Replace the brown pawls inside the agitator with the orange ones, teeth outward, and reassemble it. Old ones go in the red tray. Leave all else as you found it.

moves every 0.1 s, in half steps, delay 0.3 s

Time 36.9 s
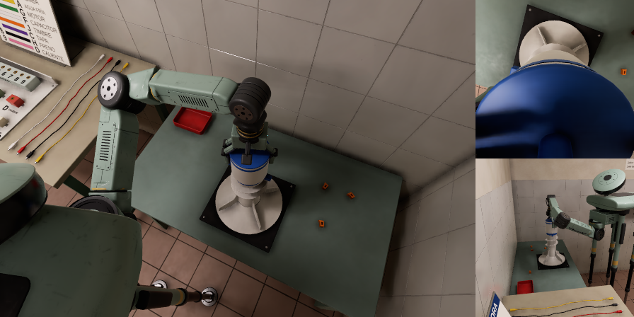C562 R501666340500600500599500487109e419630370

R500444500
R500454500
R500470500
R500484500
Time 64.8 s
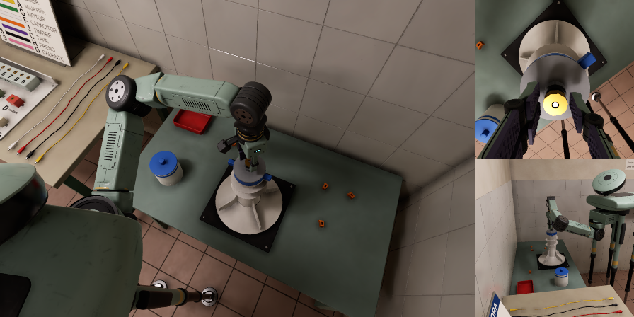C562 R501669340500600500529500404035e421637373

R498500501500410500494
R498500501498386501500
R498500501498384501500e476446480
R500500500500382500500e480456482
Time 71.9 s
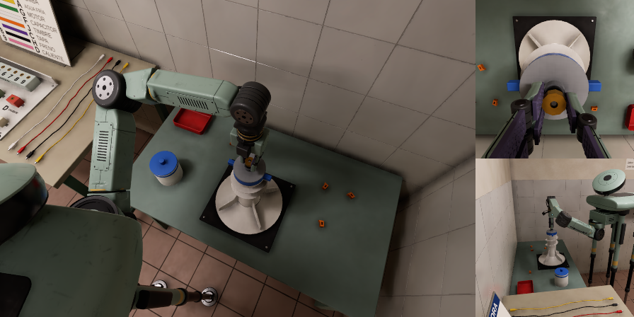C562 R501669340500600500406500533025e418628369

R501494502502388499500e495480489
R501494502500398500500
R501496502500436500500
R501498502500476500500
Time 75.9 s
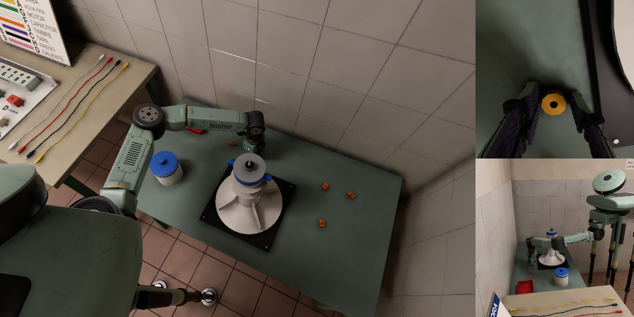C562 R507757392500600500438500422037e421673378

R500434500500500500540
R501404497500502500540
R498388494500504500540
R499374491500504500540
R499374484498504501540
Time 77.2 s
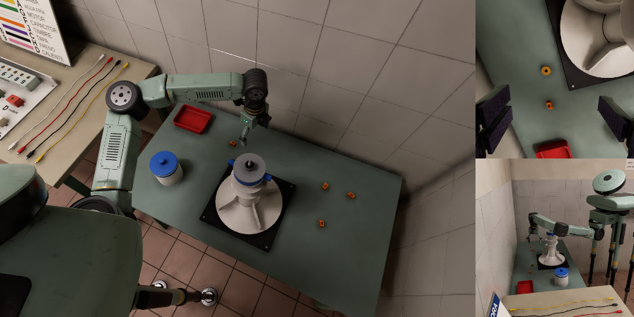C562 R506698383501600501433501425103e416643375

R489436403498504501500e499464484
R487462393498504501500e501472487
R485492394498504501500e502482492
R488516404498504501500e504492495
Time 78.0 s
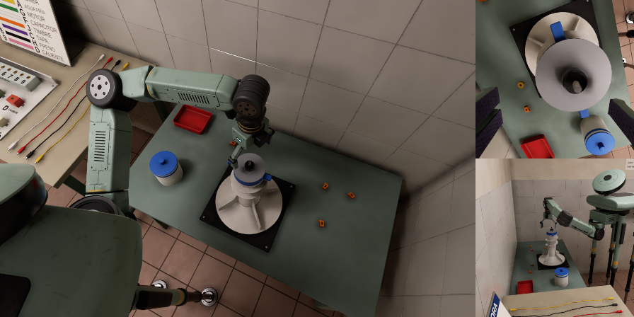C562 R501672346500600501429501430116e415626368

R500528500
R500508500499500498474
hold
R500500500500500500500
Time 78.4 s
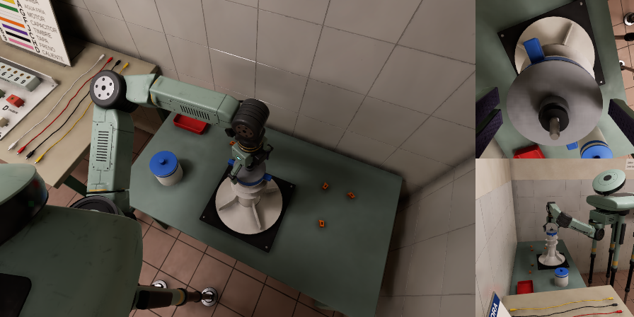C562 R501683340499600500428500430116e416629370

hold
hold
hold
hold
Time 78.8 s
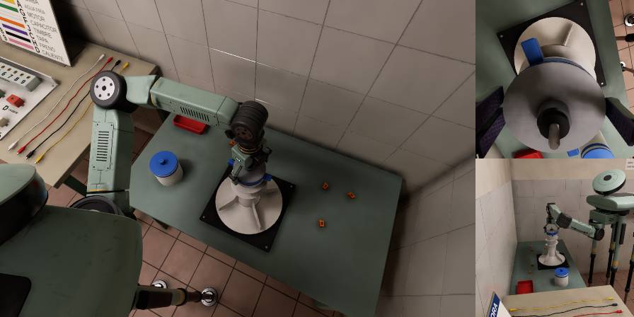C562 R501684340500600500428500430105e415629370

hold
hold
R500500500500500500490
hold
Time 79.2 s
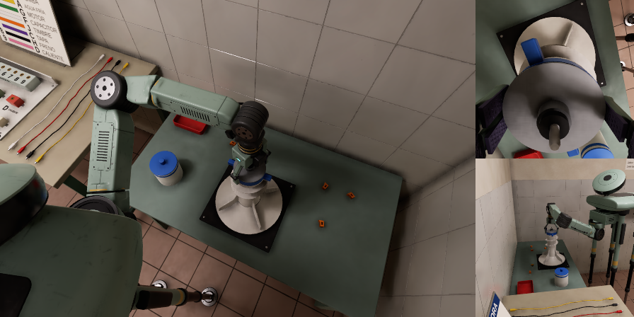C562 R501684340500600500428500430098e416629370

hold
hold
hold
R500476500
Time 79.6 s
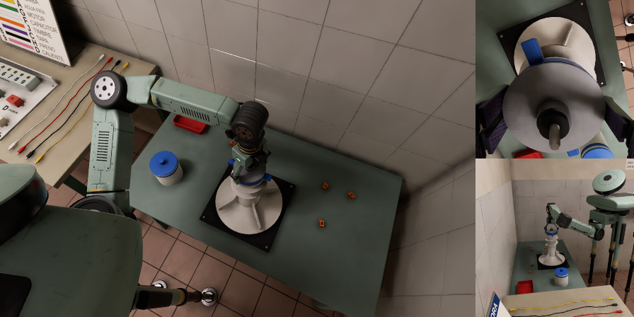C562 R501684340500600500428500430098e416629370

R500452500
R500436500e502480489
R500434500e505480489
R499436503e504478488
R496440505
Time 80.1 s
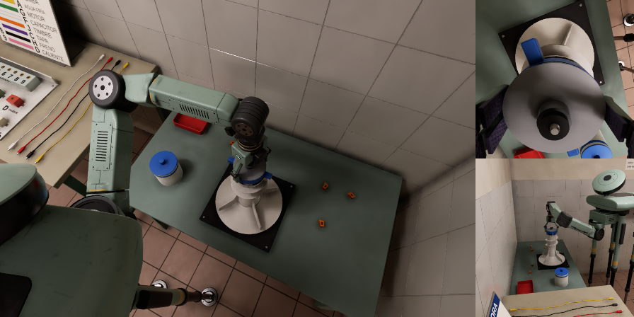C562 R501678340500600500428500430098e415627369

R486452515
R476470529
R459496550
R445520564
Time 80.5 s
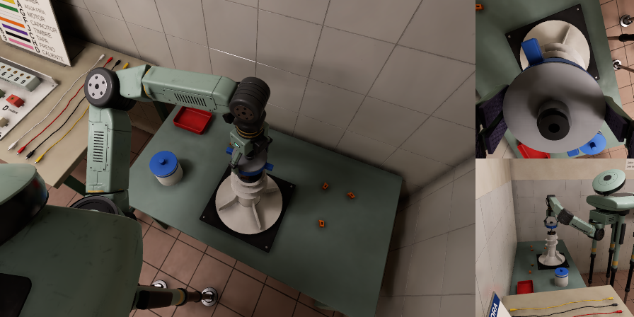C562 R500665341500600500428500430098e416623366

R438538572e430542519
R437548575
R439552571
R444552563
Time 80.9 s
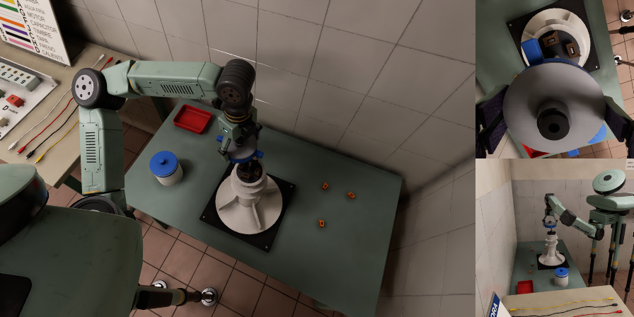C562 R492663351500600500428500430098e406624367

R452550554
R457552551
R463552545
R467552540e465540502
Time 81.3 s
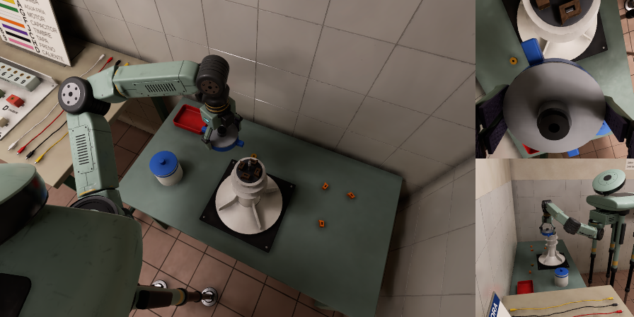C562 R479674366500600499428500430098e391634370

R470550535
R473550531
R476552526
R478552525
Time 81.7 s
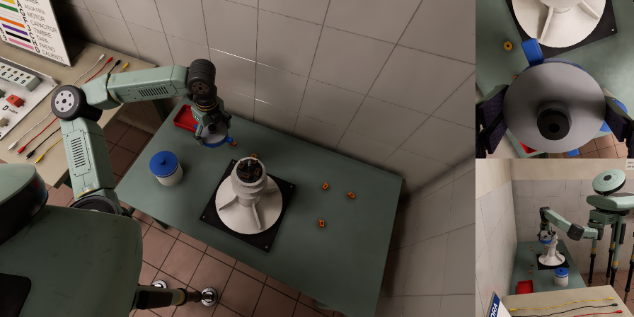C562 R470685376500600500428500430098e382643370

R481550522
R482552520
R484552516
R487550516
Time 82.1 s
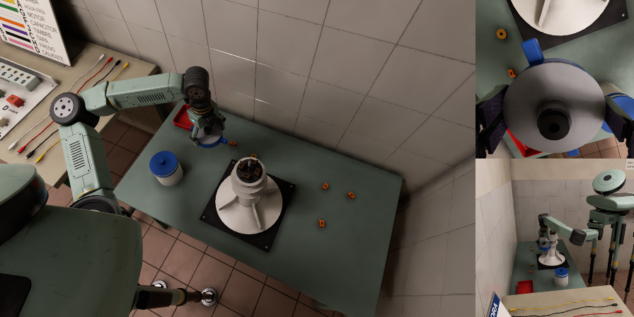C562 R465697382500600500428500430098e376649370

R489550515
R489550512e490530500
R490550510e490534500
R492552510
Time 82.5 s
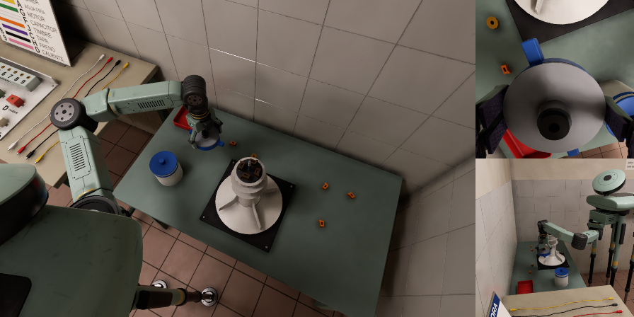C562 R461709386500600500428500430098e373655369

R492552510
R493550507
R495552506
R495552506
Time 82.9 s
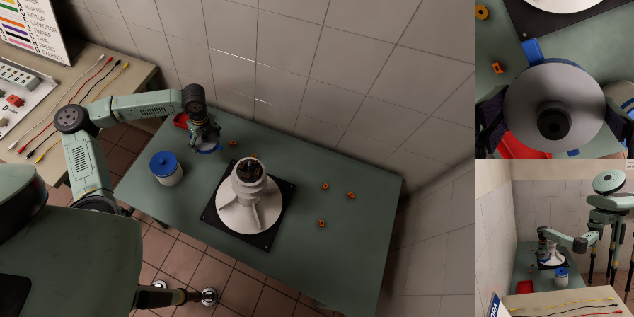C562 R459720389500600499428500430098e371662369

R496550505
R495552503
R496550505
R498552504
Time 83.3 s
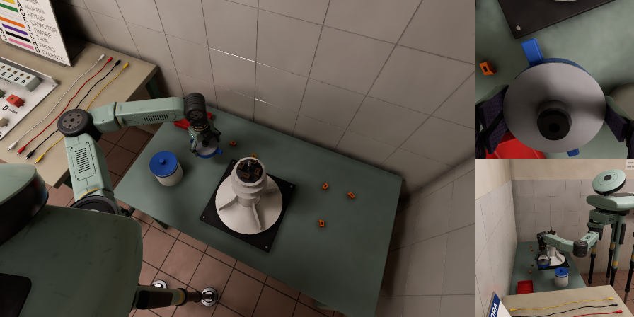C562 R458732390500600500428500430098e370667369

R498550501
R500552500
R500550500
R500548500
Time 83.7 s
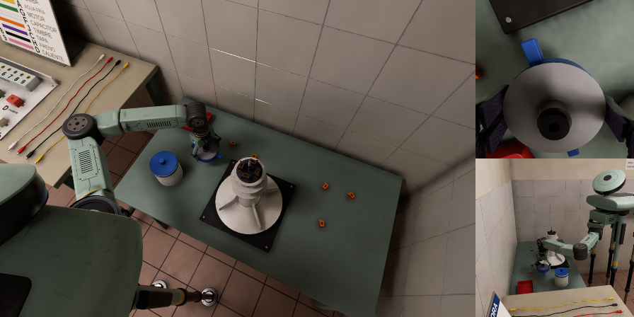C562 R457743391500600500428500430098e370673369

R500540500
R500528500
R499514498
hold
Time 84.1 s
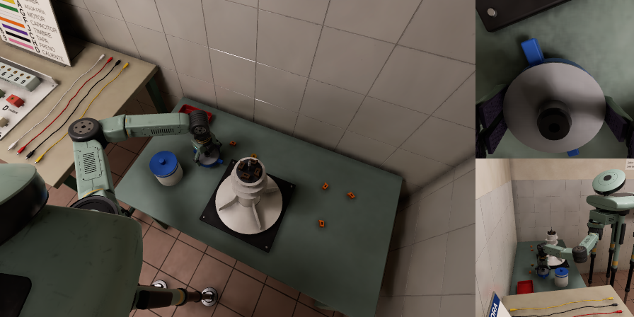C562 R457755391500600500428500430098e371678369

hold
hold
R500500500500500500514
hold
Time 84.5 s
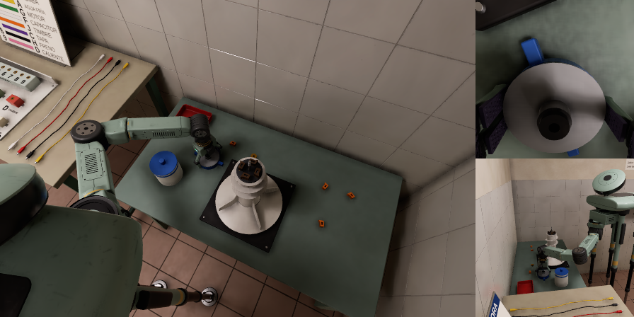C562 R457759391500600500428500430098e371680369

hold
hold
hold
hold
hold
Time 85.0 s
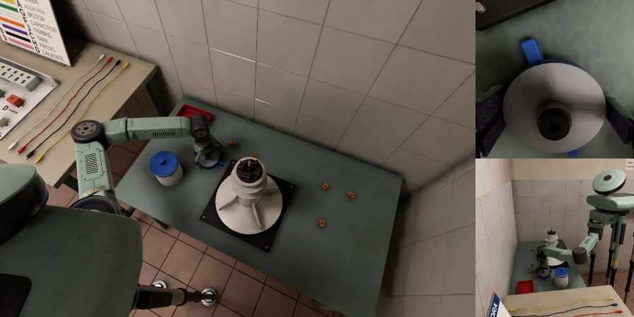C562 R457759391500600500428500430108e371680369

hold
R500470500
R501436502
R503408501500506500500e497460502
R503394498500514500460
R511382495500528500460
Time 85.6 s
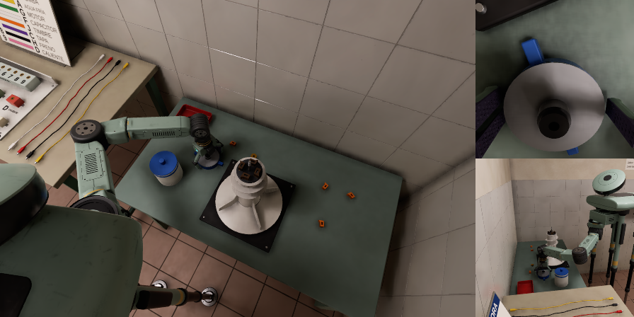C562 R457756391500600500428500430112e371679369

R520378491500540500460
R534380486498544501460
R544382482498546501460
R556388476500548500460
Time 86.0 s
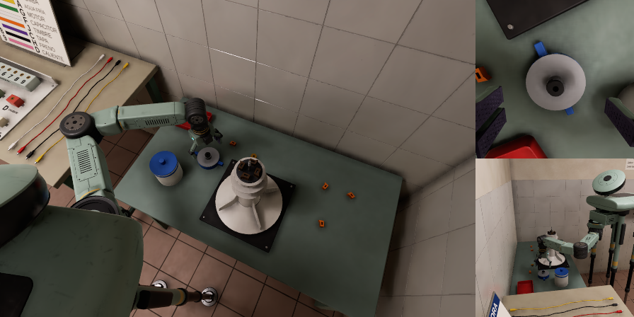C562 R458733391500600501421501439108e370668369

R567398471500546500460e566456518
R581406466500546500461e582464521
R586418463498544501500
R592424454500546500500
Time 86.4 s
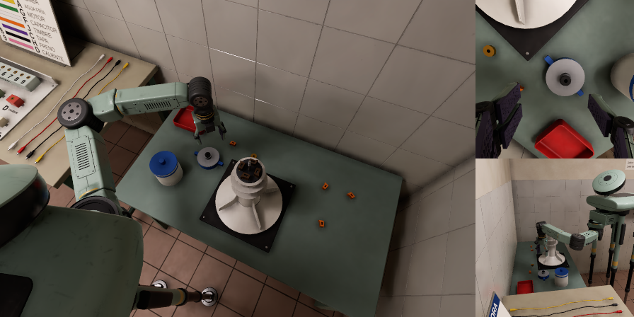C562 R467708387500600500405500469074e378655372

R591430445500546500500
R583436434500546500500
R576442419500544500500
R559456409500538500500
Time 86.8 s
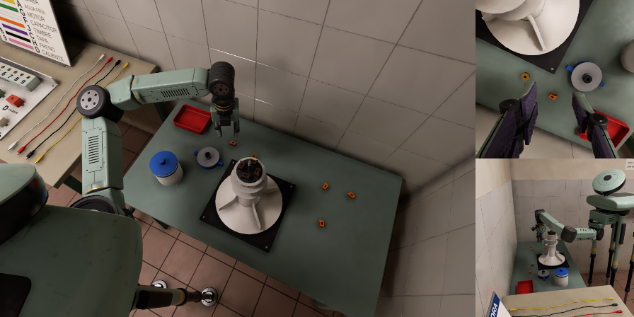C562 R485689378500600500400500503037e397647375

R540470407499530498500
R522484422499518498500
R508494448499508498500e522498497
R501500473
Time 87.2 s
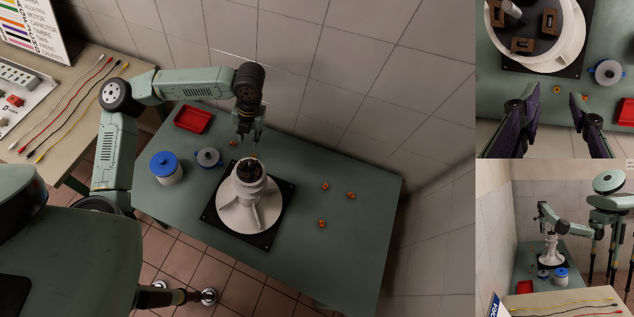C562 R502676361499600500406499535035e416639374

hold
R500500500
hold
R500504500
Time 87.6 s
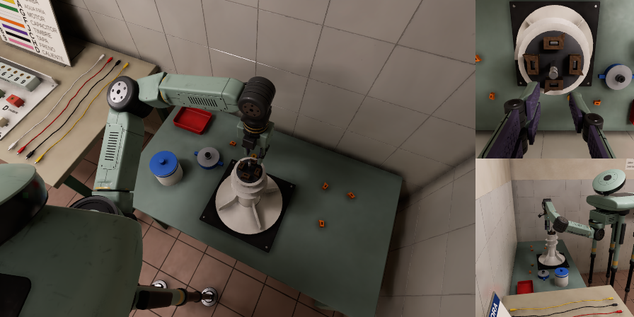C562 R505674349500600500410500543035e421638373

R502516499
R503528501501502502500
R503530501
R500524500
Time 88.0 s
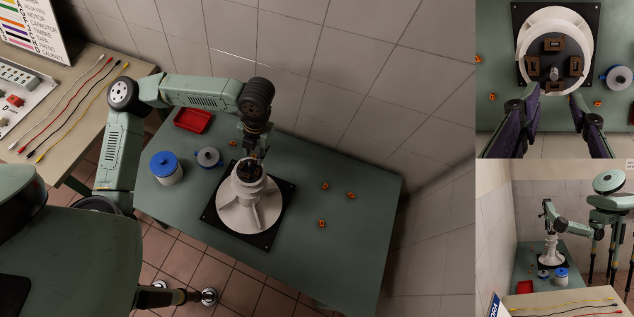C562 R505674349500600500410501543035e421638373

hold
R500504500
R500500500500500500481
hold
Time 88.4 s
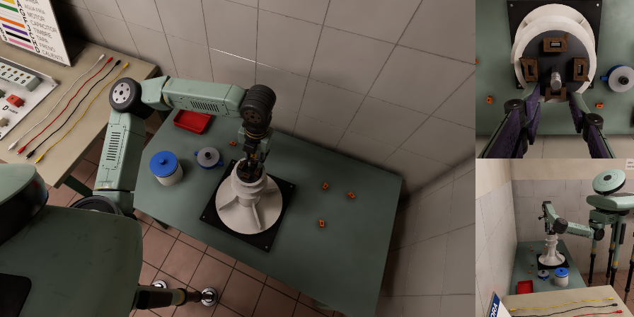C562 R505680349500600500410500544035e421640374

R500500500
hold
hold
hold
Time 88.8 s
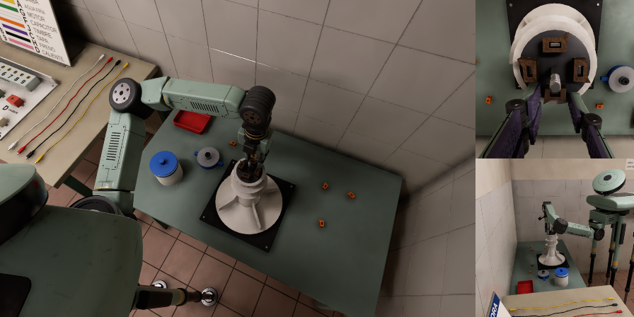C562 R505680349500600500410500544030e421640374

hold
R500500500500500500490
hold
hold
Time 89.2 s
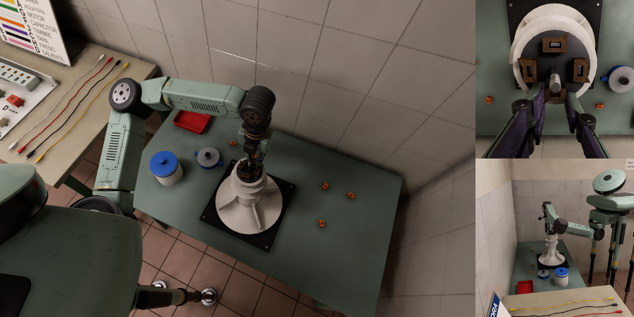C562 R505680349500600500410500544023e421640374

hold
hold
R500482500
R498464504
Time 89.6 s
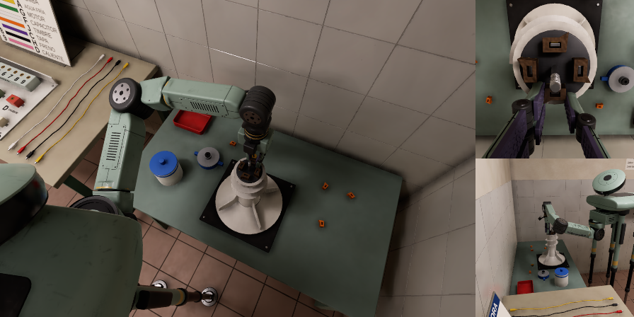C562 R505680349500600500410500544023e421640374

R491464511
R481482522500504500500
R468504541500510500500
R454522560500516500500e442514508
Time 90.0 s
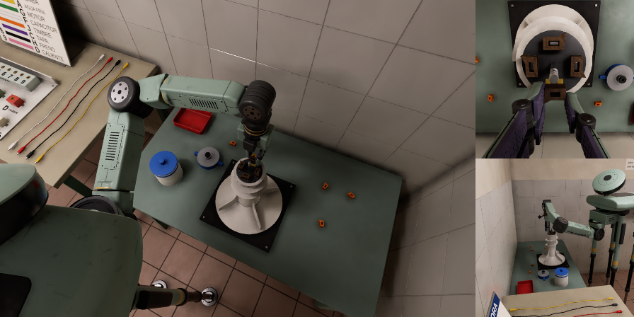C562 R504675349500600500410500544023e421639373

R444540574500526500500e424516506
R439550581500534500500e418512500
R437558585500540500500e418516498
R436560583500542500500
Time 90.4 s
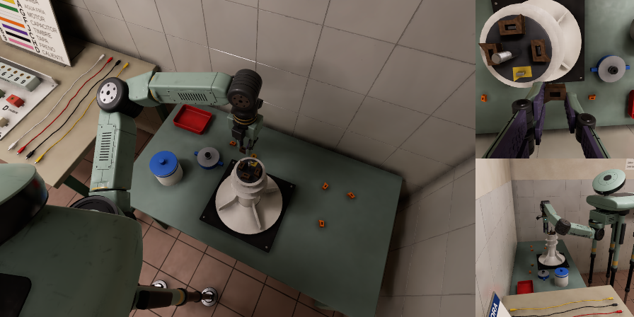C562 R496678360500600500415500552023e413640374

R437560582500540500500
R436562583500540500500
R437560582503540501500
R437560582503542501500
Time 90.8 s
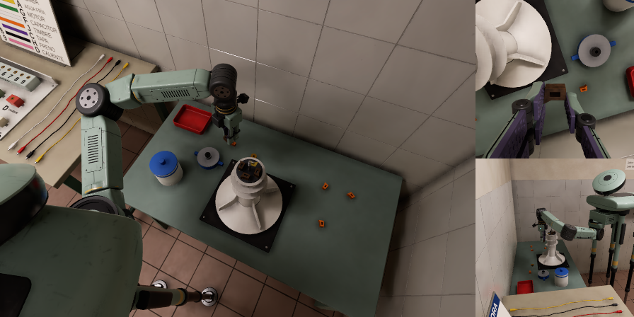C562 R483690378500600499434500575023e396645374

R438560583501542502500
R437560585500542500500
R436560583502540499500
R439560581503540501500
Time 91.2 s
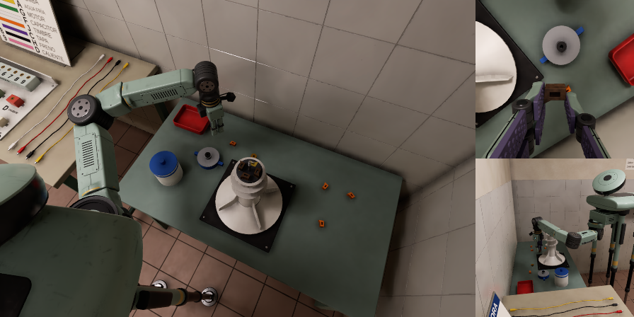C562 R469703396500600500459500591023e384656374

R437560582503542501500
R437560585503542501500
R438560583502540499500
R438560583500540500500
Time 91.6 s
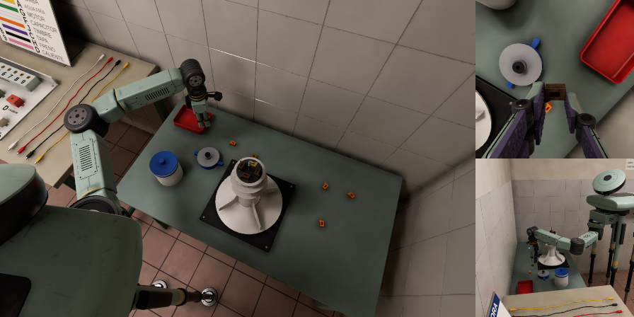C562 R455717413500600499489501599023e376664372

R439558581503540501500
R439558581503540501500
R444556577503530501500
R449552571503522501500
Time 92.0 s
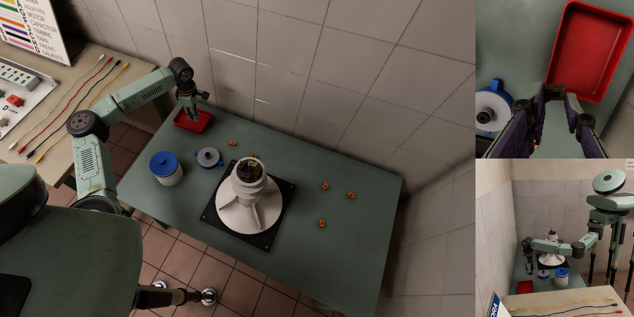C562 R441730432500600499519501598023e374671371

R461538553503512501500
R474524537
R489510520
R499502506500500500500
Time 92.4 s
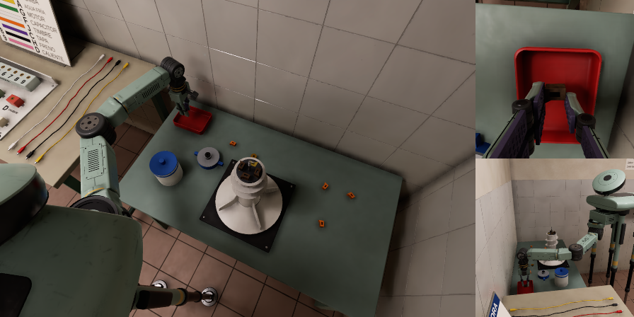C562 R429742447500600499539500592023e378676372

hold
hold
hold
hold
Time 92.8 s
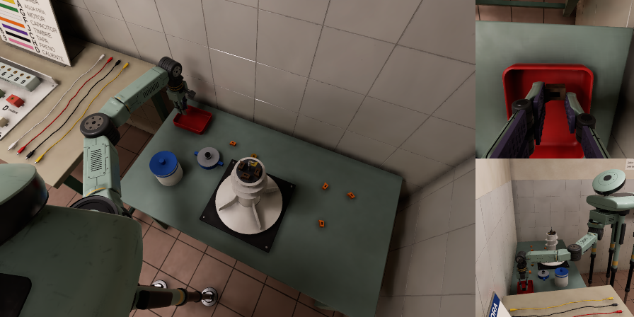C562 R426744451500600500540500592023e380677373

hold
R503498501
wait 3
R500530500500502500500
R501556497
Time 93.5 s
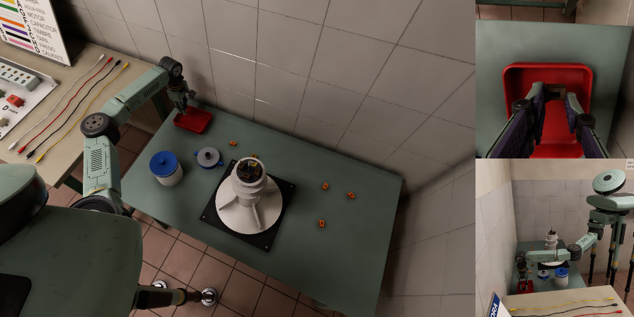C562 R427744451500600500540500592023e381677373

R501560497
R500542500
R500524500
hold
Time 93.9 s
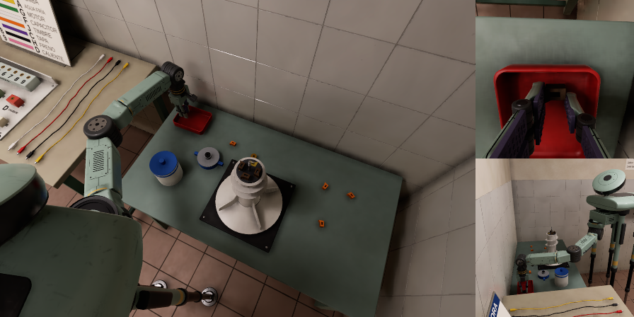C562 R427752450500600499541500591023e381680373

hold
R500502500502500499510
hold
R500502500500500500500
hold
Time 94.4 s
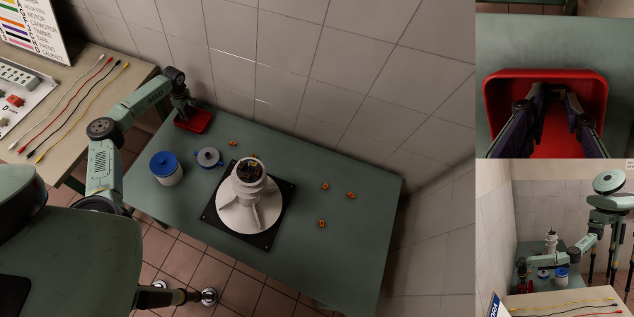C562 R427756450500600500541500591023e382683373

R500498500
hold
hold
hold
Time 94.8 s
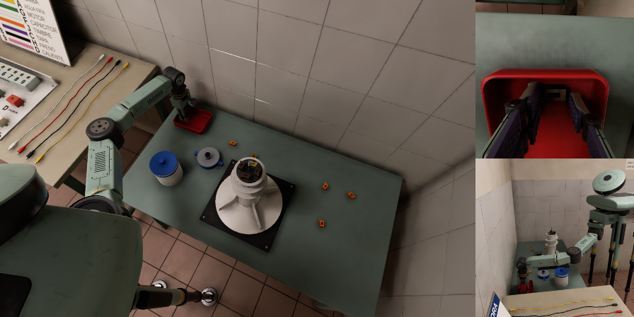C562 R427756450500600500541500591033e382683373

hold
hold
R497500499
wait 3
R500474500
R502446499500502500500
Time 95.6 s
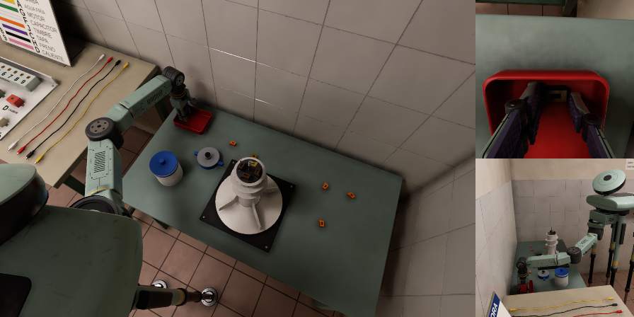C562 R426756450500600500541500591033e381683373

R510436493500508500500
R525442483500520500523
R548456464500544500500e496486501
R569468445500568500500
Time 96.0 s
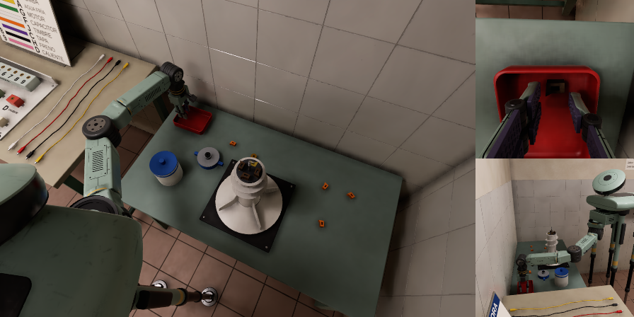C562 R427748450500600500542499591033e380680373

R584484435500582500500
R592496430498588501500
R597506426498592501500
R597510426500594500500
